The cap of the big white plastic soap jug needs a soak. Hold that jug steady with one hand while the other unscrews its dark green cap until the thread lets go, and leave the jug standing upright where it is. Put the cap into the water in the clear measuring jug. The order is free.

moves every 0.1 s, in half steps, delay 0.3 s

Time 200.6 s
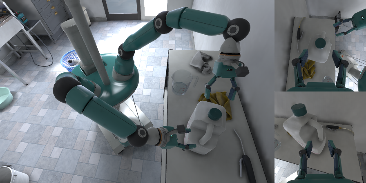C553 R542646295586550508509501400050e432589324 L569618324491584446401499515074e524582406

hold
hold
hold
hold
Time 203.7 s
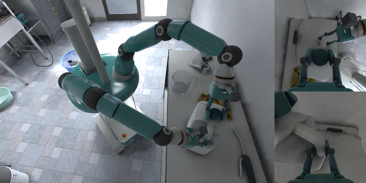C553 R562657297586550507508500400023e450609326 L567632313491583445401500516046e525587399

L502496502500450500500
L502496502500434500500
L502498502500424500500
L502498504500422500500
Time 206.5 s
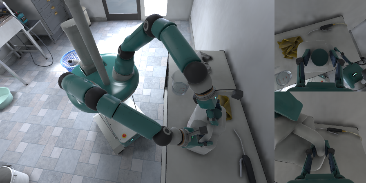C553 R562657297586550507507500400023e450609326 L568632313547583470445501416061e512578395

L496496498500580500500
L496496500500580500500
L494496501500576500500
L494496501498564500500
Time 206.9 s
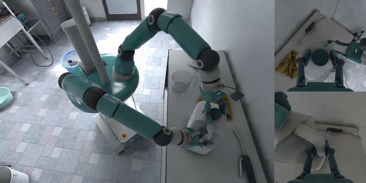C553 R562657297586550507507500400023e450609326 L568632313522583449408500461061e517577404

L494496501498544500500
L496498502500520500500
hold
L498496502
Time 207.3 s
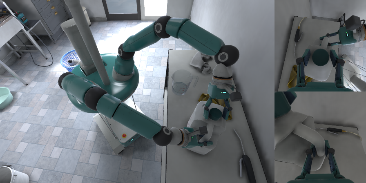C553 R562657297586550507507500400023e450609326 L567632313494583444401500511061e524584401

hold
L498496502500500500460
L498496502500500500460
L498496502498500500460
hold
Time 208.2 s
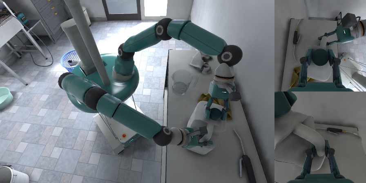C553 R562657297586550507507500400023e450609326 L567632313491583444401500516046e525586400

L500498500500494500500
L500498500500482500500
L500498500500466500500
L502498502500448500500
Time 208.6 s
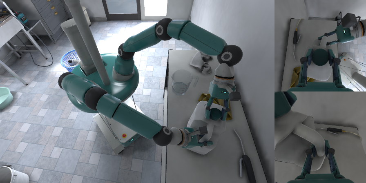C553 R562657297586550507507500400023e450609326 L567632313491583445401500516045e525586400

L502498502500434500500
L502498502502428500500
L502498502500426502500
L502498504500424502500
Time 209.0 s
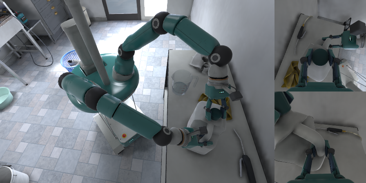C553 R562657297586550507507500400023e450609326 L567632313509583444401500485045e522581403

L502498504500424502500
L502498504500424502500
L500498504500422502500
L500498504500422502500
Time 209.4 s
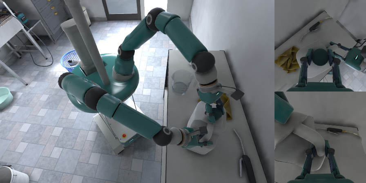C553 R562657297586550507507500400023e450609326 L568632313537583457424500435045e515576403

L500498504500430502500
L498498504500444502500
L498498502500460500500
hold
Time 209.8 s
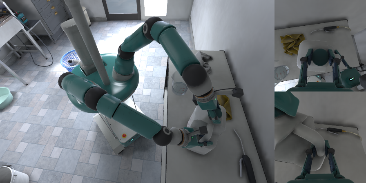C553 R562657297586550507507500400023e450609326 L569631314554583484471500404045e511580392

hold
hold
L498498500500500502515
hold
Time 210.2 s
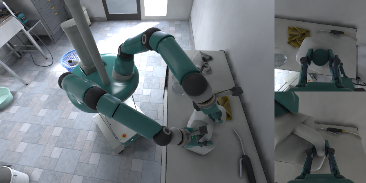C553 R562657297586550507507500400023e450609326 L569631314556582497494500400045e510586383

hold
L498498502
hold
hold
L498498502500508500500
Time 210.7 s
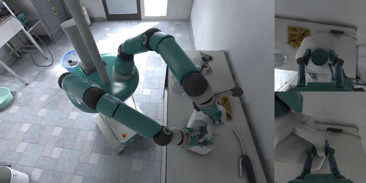C553 R562657297586550507507500400023e450609326 L569632314556583497494500400061e510587383

L500496502500526500500
L500496502500548500500
L498496500500570500500
L496496498500584500500
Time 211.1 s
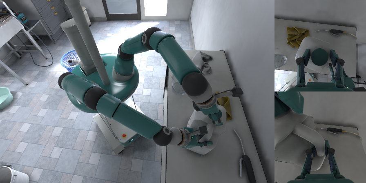C553 R562657297586550507507500400023e450609326 L568632314556583494489500401061e510586384

L496494498498586500500
L496494498498584500500
L496496498500580500500
L498496498500578500500
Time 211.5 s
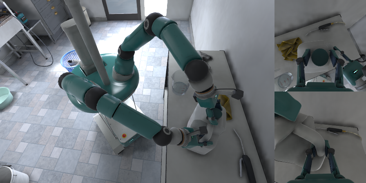C553 R562657297586550507507500400023e450609326 L568632313545583467440501420061e513578396

L496496500500578500500
L494496501500580500500
L494496501498572500500
L494498501498556500500
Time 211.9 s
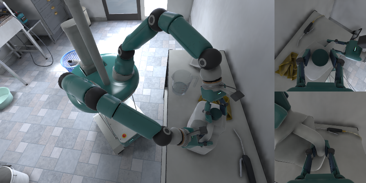C553 R562657297586550507507500400023e450609326 L568632313518583448406500467061e518577404

L496496502500534500500
L496496502500514500500
hold
hold
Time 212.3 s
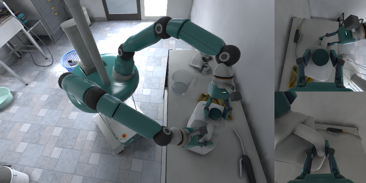C553 R562657297586550507507500400023e450609326 L567632313494583444401500510061e525585401

L500496502500500500460
L500496502500500500460
L498498502500500500460
L498498502500500498460
L500496500500500498460
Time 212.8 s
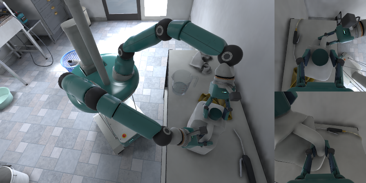C553 R562657297586550507507500400023e450609326 L567632313490583445401500516061e525587399

L500496500500500500490
L500496500500498498490
L500496500500488498490
L500496500500476500500
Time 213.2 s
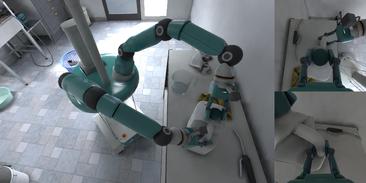C553 R562657297586550507507500400023e450609326 L567632313490583445401499517046e525587399

L502496500500458498500
L502496502500442498500
L504496502500430500500
L504496502500426500500
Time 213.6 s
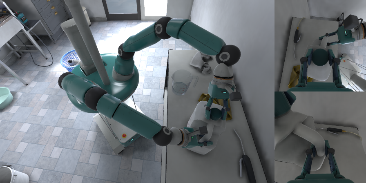C553 R562657297586550507507500400023e450609326 L567632313494583445401499511045e524584401

L502496504500424500500
L502496504500424500500
L502498504500424500500
L502496504500424500500
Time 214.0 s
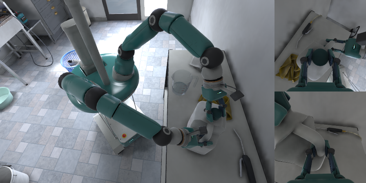C553 R562657297586550507507500400023e450609326 L568632313522583449409500460045e518577404

L500494504500424500500
L500492504500424500500
L500488504500434500500
L498486504500448500500
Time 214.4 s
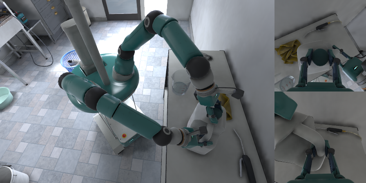C553 R562657297586550507507500400023e450609326 L568631313546583469445500417045e513577397

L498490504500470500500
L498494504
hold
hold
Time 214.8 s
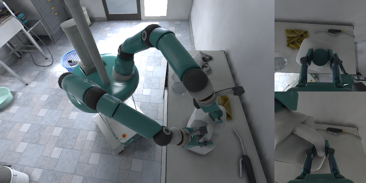C553 R562657297586550507507500400023e450609326 L569630314556583494489499401045e510585385

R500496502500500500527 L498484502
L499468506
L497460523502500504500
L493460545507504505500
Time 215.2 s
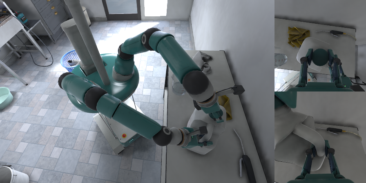C553 R562657297586550507507500400023e450609326 L569629314556583496494500400045e509586383

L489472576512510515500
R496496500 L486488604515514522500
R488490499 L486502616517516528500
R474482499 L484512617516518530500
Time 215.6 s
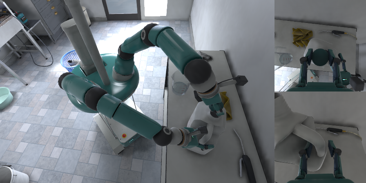C553 R562657297586550507507501400050e450609326 L568622320553585498492503400047e509583386

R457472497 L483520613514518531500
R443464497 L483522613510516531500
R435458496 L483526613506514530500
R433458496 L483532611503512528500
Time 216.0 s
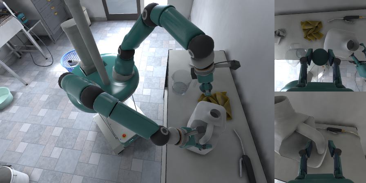C553 R558655296586550507507501400050e448606325 L565623345535594502478511403047e511572405

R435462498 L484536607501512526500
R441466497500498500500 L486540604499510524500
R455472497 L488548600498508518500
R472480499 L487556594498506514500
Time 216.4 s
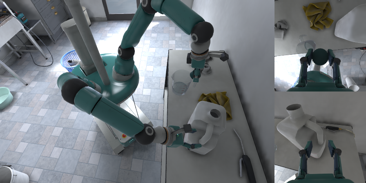C553 R544646295586550506507500400050e437593324 L561630369515599503465508407046e511567424

R486490500 L489564580499504510500
L493568561499502506500
L496558537
L498540516
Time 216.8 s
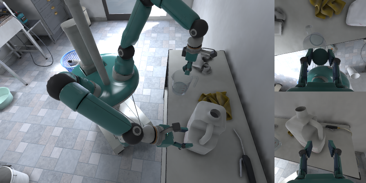C553 R536642295586550507508500400050e428586324 L558642389502600500459501409045e509564438

L497520506
L498504502
hold
hold
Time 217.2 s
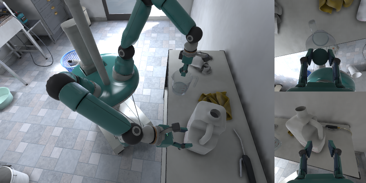C553 R536642295586550507508500400050e428586324 L558654396500600500459500409045e509565441

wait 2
L498518500
L496540498
L496564498
L498578498
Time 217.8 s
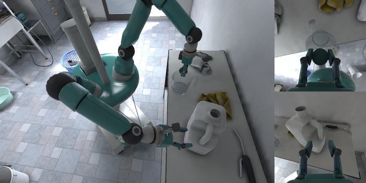C553 R536642295586550507508500400050e428586324 L558654396500600500459500409045e510565441

L498586500
L500584502
L500572502
L498560500
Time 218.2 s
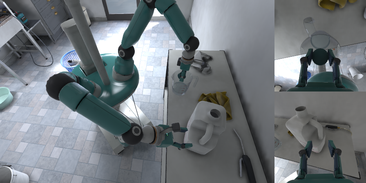C553 R536642295586550507508500400050e428586324 L557667396500600500459500409045e515568437

L498542500
L498526502
L500510502
L500500500
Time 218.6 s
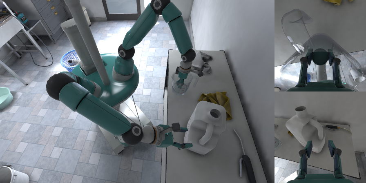C553 R536642295586550507508500400050e428586324 L557684396500600500459500409045e523573433

hold
hold
L498498500500500500512
hold
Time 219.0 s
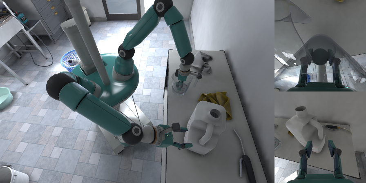C553 R536642295586550507508500400050e428586324 L557688396500600500459500409045e525575432

hold
hold
L500494502
L500478502
L500458500
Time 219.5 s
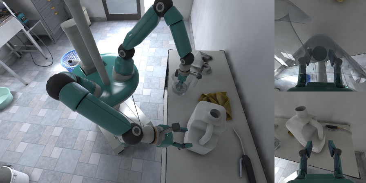C553 R536642295586550507508500400050e428586324 L557688396500600500459500409058e525575432

L500430500
L500410502
L498400502
L498400500
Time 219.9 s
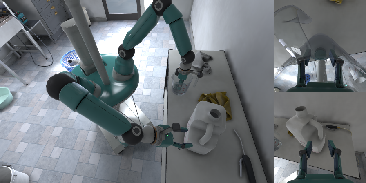C553 R536642295586550507508500400050e428586324 L557684396500600500459500409058e523573433

L500400500
L500402502
L498416502
L498436502
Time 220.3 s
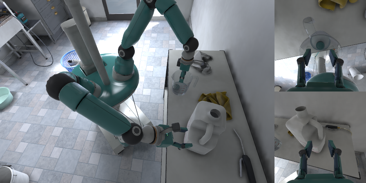C553 R536642295586550507508500400050e428586324 L557663396500600500459500409058e513567438

L500466500
L500488500
hold
hold
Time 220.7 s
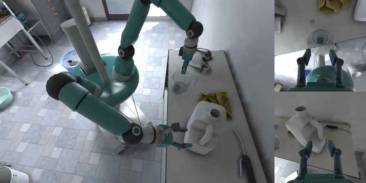C553 R536641295586550507508500400050e428586324 L557646396500600500459500409058e507563442

hold
hold
L500500500
hold
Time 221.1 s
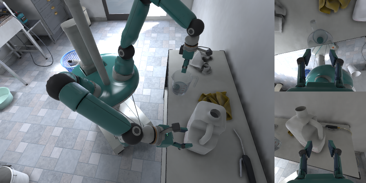C553 R536642295586550507508500400050e428586324 L557644396500600500459500409058e506563442

hold
hold
hold
hold
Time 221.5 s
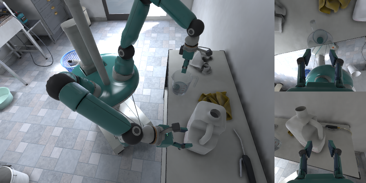C553 R536642295586550507508500400050e428586324 L557645396500600500459500409058e507563442

hold
hold
hold
hold
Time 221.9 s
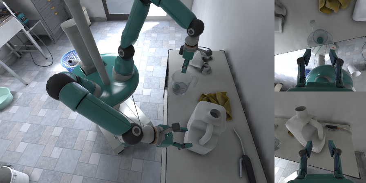C553 R536642295586550507508500400050e428586324 L557645396500600500459500409058e507563442

hold
hold
hold
hold
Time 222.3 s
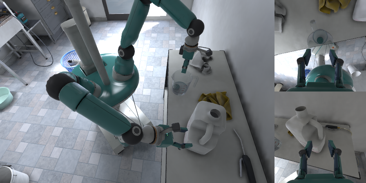C553 R536642295586550507508500400050e428586324 L557645396500600500459500409058e507563442

done
